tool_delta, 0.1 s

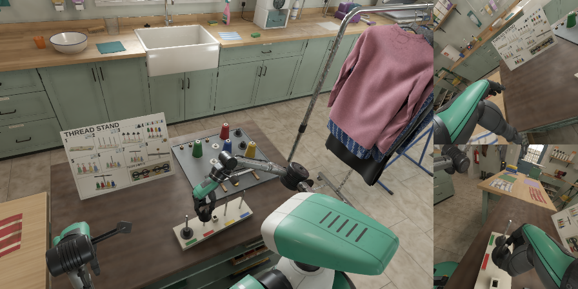R 27 861 539, 11 93 -35, -94 -2 -34, 13, tips 15 27 124, 15 64 125, 7 45 63, -10 42 56, -22 42 51. L -271 681 299, 0 100 0, 57 0 -82, 96, tips 15 12 123, 21 -106 124, 4 -106 125, -13 -107 122, -28 -104 102. Base. Camera 975, 6 68 73, 100 -8 0

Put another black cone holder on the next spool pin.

R484500537500500500487t500510498i502490497r500500500l500500500 L500500500 B500500500
